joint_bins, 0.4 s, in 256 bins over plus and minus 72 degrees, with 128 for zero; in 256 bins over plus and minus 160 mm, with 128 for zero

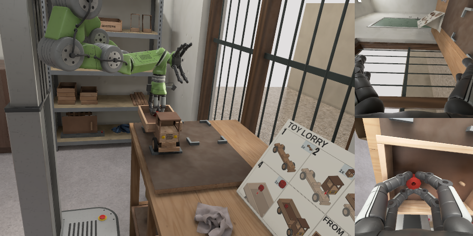R joints -38 -22 90 24 38 -117 160, 397 45 909, -4 -5 -100, 13 -99 5, 4, tips 20 -10 145, 18 10 145, -18 3 145, -18 -4 146. L joints 32 19 22 56 137 -128 -38, 590 222 1109, 33 -94 0, 0 -1 -100, 126, tips 18 97 130, 18 -97 132, -18 -98 131, -18 98 132. Torso joints 787. Base. Camera 136 -1144 1364, 28 89 -36, 96 -27 8

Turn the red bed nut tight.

128 128 125 138 133 118 122 35 128 117 132 128 142 133 128 147 133 128 109 133 128 127 131 126 128 128 128 255 128 128 128 128 128 128 128 128 128 128 128 128 126 128 128 128
